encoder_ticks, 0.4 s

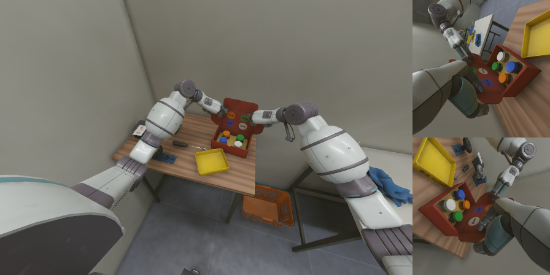R joints 59 29 -43 98 59 -59 -59, 787 -18 190, 62 4 -78, -1 100 4, 37, tips 20 23 153, 30 73 155, 6 89 155. L joints 46 28 -11 95 66 -77 -84, 788 229 190, 61 -4 -79, 2 100 -4, 39, tips 21 -24 153, 30 -77 155, 6 -90 155. Torso joints 541. Base. Head 22 46. Camera 138 30 681, 65 26 -72, 37 -93 0
2716,2373,1555,3159,2715,1373,1381,37,20,23,153,30,73,155,6,89,155,2567,2369,1919,3126,2798,1167,1091,39,21,-24,153,30,-77,155,6,-90,155,541,0,0,2048,2297,2569

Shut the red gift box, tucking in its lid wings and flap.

2706,2369,1551,3182,2678,1371,1422,32,21,26,153,30,68,155,6,89,155,2551,2367,1920,3155,2785,1175,1117,34,21,-25,153,30,-68,155,6,-90,155,541,0,0,2048,2297,2569
